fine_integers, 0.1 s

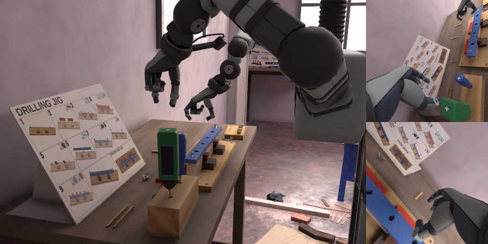R 441 -152 132, 1 5 -100, 100 7 1, 33, tips 13 9 93, 13 73 97, 5 36 63, -8 34 55. L 409 320 285, 0 -1 -100, -86 51 -1, 26, tips 12 -13 104, 13 -66 105, 5 -36 62, -9 -34 55. Base. Camera 145 1099 432, 27 -94 -23, -96 -27 0
44142,-15160,13196,-21229,-22785,-650,3253,1306,944,9270,1294,7267,9673,527,3646,6261,-816,3363,5522,40912,31984,28464,15490,-27312,156,2609,1243,-1266,10418,1299,-6646,10536,525,-3624,6244,-855,-3401,5529,0,0,0

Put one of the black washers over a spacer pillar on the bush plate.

44822,-20725,13138,-20460,-23126,-1011,2603,1304,1198,9087,1293,6515,9185,563,3629,6257,-818,3372,5473,40870,31982,28486,15500,-27315,146,2612,1209,-1191,10461,1302,-6651,10534,526,-3624,6212,-854,-3422,5527,-1,4,-3
